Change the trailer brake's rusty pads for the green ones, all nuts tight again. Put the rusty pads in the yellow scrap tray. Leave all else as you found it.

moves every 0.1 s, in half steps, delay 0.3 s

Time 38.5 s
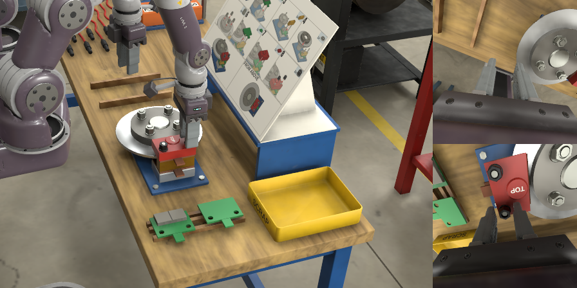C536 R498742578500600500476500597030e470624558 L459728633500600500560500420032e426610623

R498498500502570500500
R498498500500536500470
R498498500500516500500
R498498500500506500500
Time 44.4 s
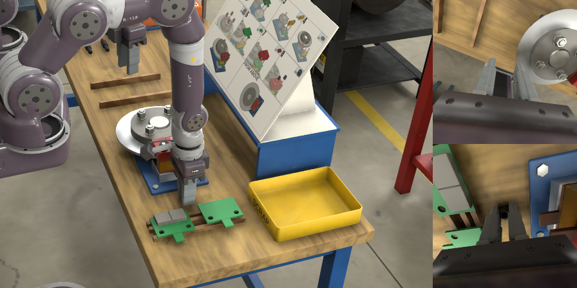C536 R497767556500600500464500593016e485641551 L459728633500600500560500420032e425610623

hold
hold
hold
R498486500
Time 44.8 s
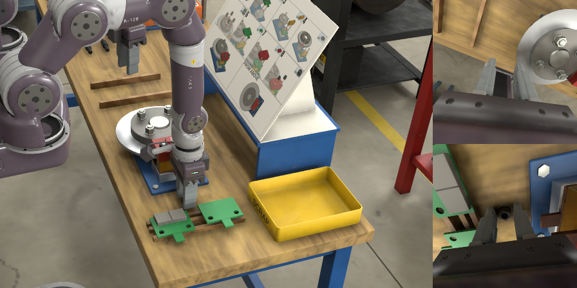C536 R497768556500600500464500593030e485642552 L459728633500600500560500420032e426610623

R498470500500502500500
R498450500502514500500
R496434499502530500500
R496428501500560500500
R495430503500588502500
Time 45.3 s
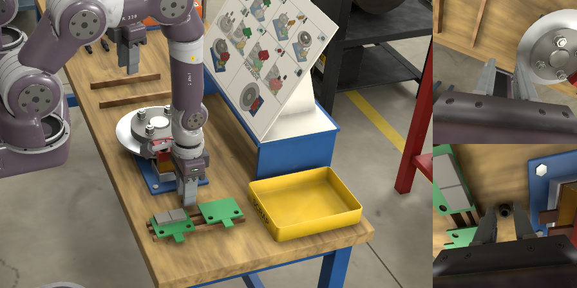C536 R497765556500600500464500593030e484639551 L459728633500600500560500420032e426610623

R493434509500598502500
R486436514500600502500
R481440519500600502500
R476444527502602500500
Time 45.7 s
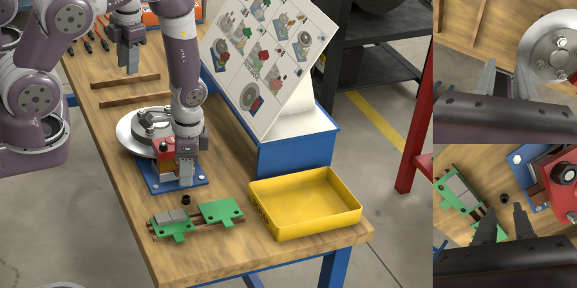C536 R497750556501600501508499600030e477626548 L459728633500600500560500420032e426610623

R469456536502602500500
R462470541500598502500
R461484545500592502500
R466496542502582502500
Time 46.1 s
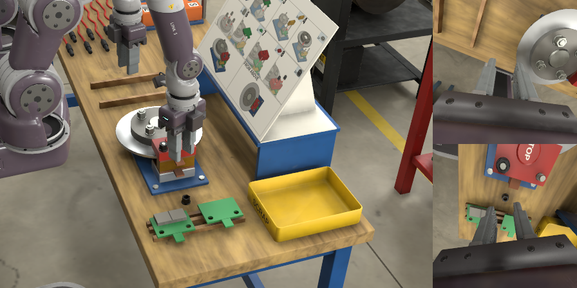C536 R493737561501600500575499566030e467616547 L459728633500600500560500420032e426610623

R473502531502560502500
R481502518502538500500
R491502507502518500500
R496500501
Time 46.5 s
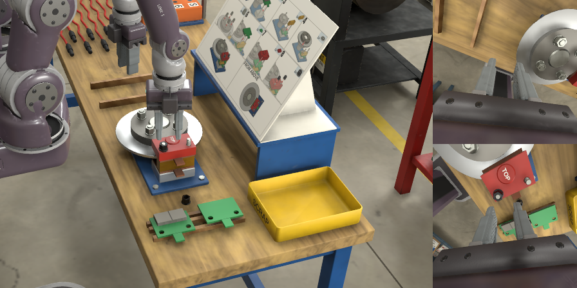C536 R486733570500600500600500502030e460613552 L459728633500600500560500420032e426610623

hold
hold
R498506500
R498516500
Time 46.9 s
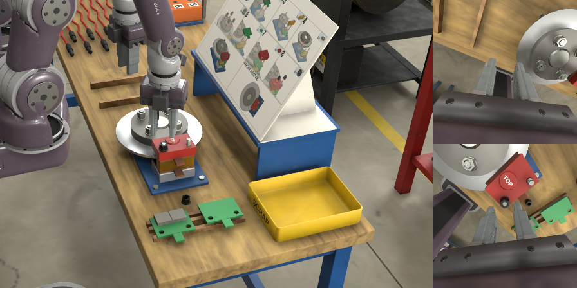C536 R484734572500600500599500485030e459614553 L459728633500600500560500420032e426610623

R498530500
R500536500500502500500
R498530500
R498520500
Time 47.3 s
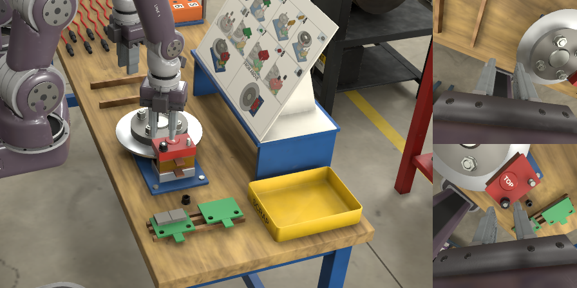C536 R483735572500600500599500485030e460615554 L459728633500600500560500420032e426610623

R498510500
hold
R498500498
R498500498500500498470
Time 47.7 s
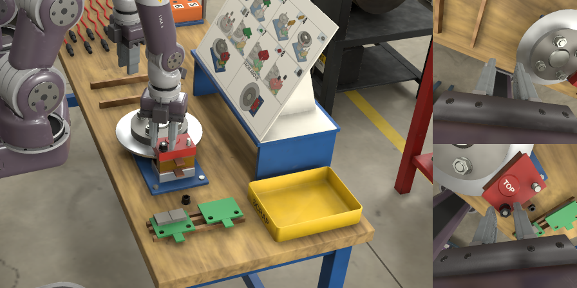C536 R484742573499600500599501484030e464620557 L459728633500600500560500420032e426610623

hold
hold
hold
hold
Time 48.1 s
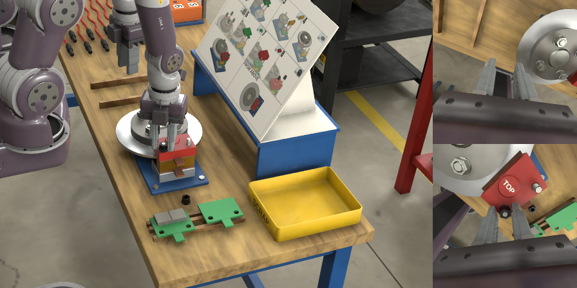C536 R484743573500600500599500484016e464620558 L459728633500600500560500420032e426610623

hold
R498498500500454500500
R498498500500408500500
R498498500498394500500
R498498500498394500500
R498498500500394500500
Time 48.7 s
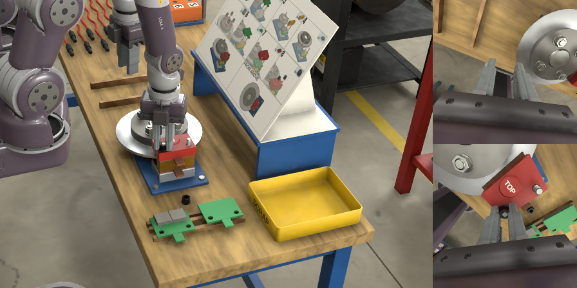C536 R484743573500600500600500498016e464620558 L459728633500600500560500420032e426610623

R498498500500394500500
R496498499500394500500
R496498499500394500500e505498505 Le498500500
R496498499500394500500
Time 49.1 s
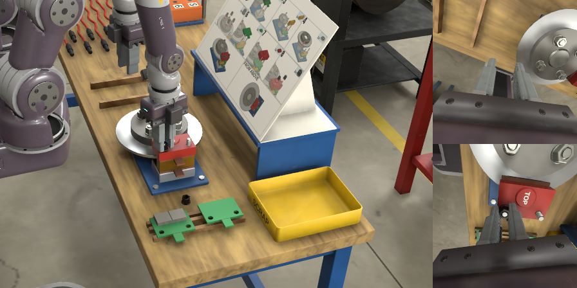C536 R484743573500600500570500571016e464620558 L459728633500600500560500420032e426610623

R496498499500394500500
R496498499500392498500
R496498499500392498500
R496498499500394500500
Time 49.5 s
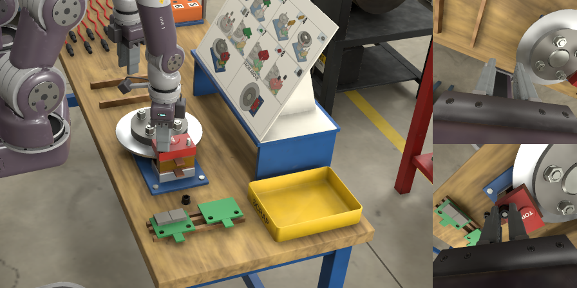C536 R484743573500600500496500600016e465620558 L459728633500600500560500420032e425610623

R496498499498394500500
R496498499498394500500
R496498499500394500500
R498498500500394500500
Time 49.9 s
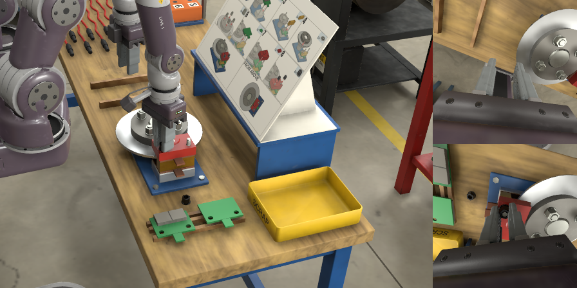C536 R484743573500600501424500565016e465620558 L459728633500600500560500420032e425610623

R498498498500394500500
R498498498500394498500
R498498500500394498500
R498498500500394498500
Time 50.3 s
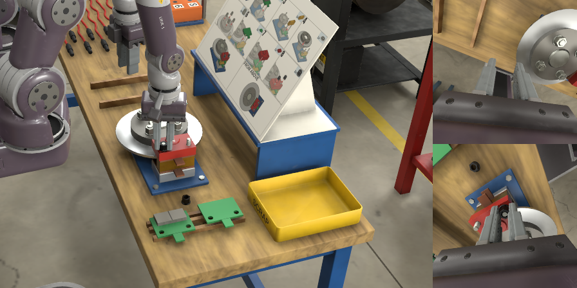C536 R484743573500600500401500489016e465620558 L459728633500600500560500420032e425610623

R498498500500392498500
R498498500500394498500
R498498500500394498500
R498498500500394498500
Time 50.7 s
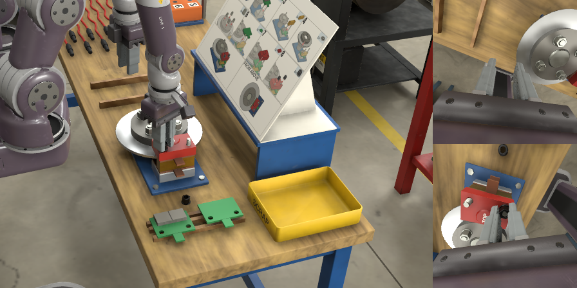C536 R484743573500600500441500420016e465620558 L459728633500600500560500420032e425610623

R498498500500400498514
R498498500500440500500
R498498500500490500500
R498498498500548500500
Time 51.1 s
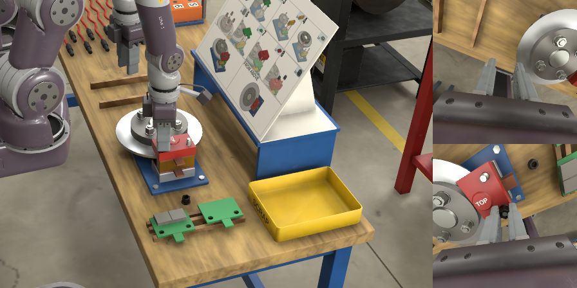C536 R484743573500600500518500402016e464620558 L459728633500600500560500420032e425610623

R498500498500590500500
R498500500500606500500
R498498500500608500500
R498498500500610500500
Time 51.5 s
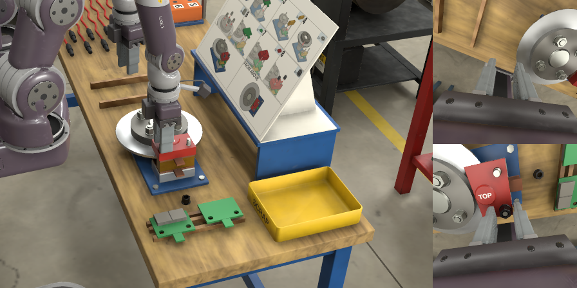C536 R483743573500600500528500404030e464620558 L459728633500600500560500420032e425610623

R498498498500608500500
R500498498500608500500
R500498500500610500500
R498500500500608500500
